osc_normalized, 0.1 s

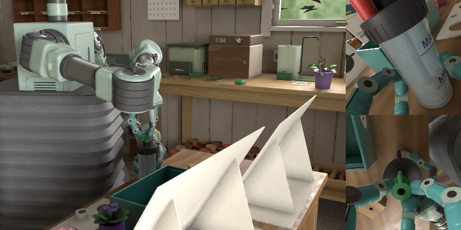R 331 -146 167, 0 0 -100, -47 88 0, 19, tips 0 -22 147, 16 9 146, -3 11 146. L 355 -136 51, 23 -96 -15, -97 -24 2, 32, tips 0 58 146, 7 -4 148, -3 -5 147. Base. Camera 506 -1334 515, -8 97 -23, 100 8 0

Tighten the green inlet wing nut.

[0.001, 0.003, 0.003, 0.002, -0.003, 0.002, 0.94, 0.000, -0.037, 0.015, 0.032, 0.020, 0.019, -0.021, 0.040, 0.022, 0.005, 0.001, 0.007, 0.000, 0.000, 0.000, 0.50, 0.000, 0.075, 0.013, 0.071, -0.041, 0.072, -0.062, -0.043, 0.069, 0.000, 0.000, 0.000]
